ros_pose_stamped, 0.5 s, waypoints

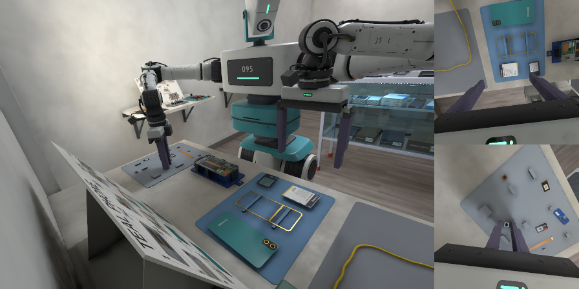R 451 -185 15, 0 0 -100, -73 -69 0, 24. L 328 309 142, 0 0 -100, -2 -100 0, 128. Base. Camera 798 489 393, -63 -67 -40, -70 71 -10
right_pose: {position: {x: 0.4511, y: -0.1848, z: 0.0149}, orientation: {x: 0.918, y: -0.396, z: -0.002, w: 0.001}}
right_gripper: {position: 0.0240}
left_pose: {position: {x: 0.3285, y: 0.3091, z: 0.1424}, orientation: {x: 1.000, y: -0.008, z: 0.000, w: 0.001}}
left_gripper: {position: 0.1280}
base: {forward: 0.0000, left: 0.0000, turn_left: 0.000}

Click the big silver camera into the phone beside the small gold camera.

right_pose: {position: {x: 0.4511, y: -0.1849, z: 0.0146}, orientation: {x: 0.919, y: -0.394, z: 0.002, w: 0.001}}
right_gripper: {position: 0.0070}
left_pose: {position: {x: 0.3285, y: 0.3090, z: 0.1426}, orientation: {x: 1.000, y: -0.006, z: 0.000, w: 0.001}}
